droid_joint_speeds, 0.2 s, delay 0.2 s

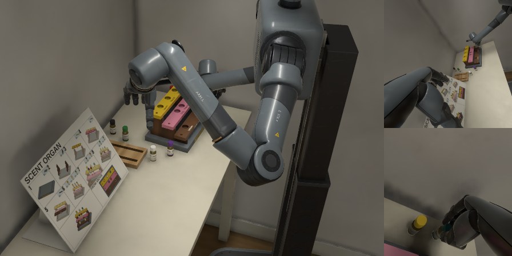R joints -23 15 3 89 -18 -83 118, 244 -510 66, -1 -1 -100, -48 -88 1, 13, tips 16 29 123, 25 58 125, 6 60 124, -13 40 64. L joints 7 59 22 127 101 -99 -28, 432 302 521, 1 0 -100, -36 93 -1, 96, tips 17 13 122, 29 -106 123, 6 -107 125, -18 -107 121. Torso joints 925. Base. Camera 256 1427 1308, 3 -80 -59, -100 -7 4

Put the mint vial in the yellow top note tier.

[-0.29, 0.15, -0.02, 0.87, 0.09, -0.29, -0.48, 1.00, 0.000, 0.000, 0.000, 0.000, 0.000, 0.000, 0.000, 0.000, 0.000, 0.000, 0.000, -0.009, 0.00, 0.00, 0.00, 0.00, 0.00, 0.00, 0.00, 0.00, 0.000, 0.000, 0.000, 0.000, 0.000, 0.000, 0.000, 0.000, 0.000, 0.000, 0.000, 0.000, 0.000, 0.000, 0.000, 0.00]
